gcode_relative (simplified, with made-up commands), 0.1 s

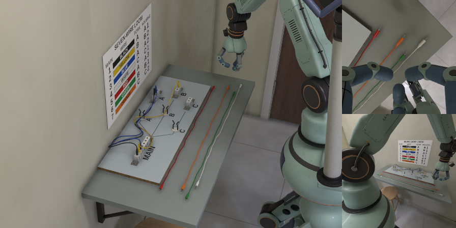R 351 -335 121, 1 1 -100, -99 -17 -1, 20, tips 0 -18 132, 16 9 132, -16 9 133. Base. Camera -9 1444 1254, 26 -75 -61, -94 -34 2

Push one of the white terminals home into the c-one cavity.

G91 G1 X0.0 Y0.0 Z0.0 A0.0 B0.0 C0.0 S20.1
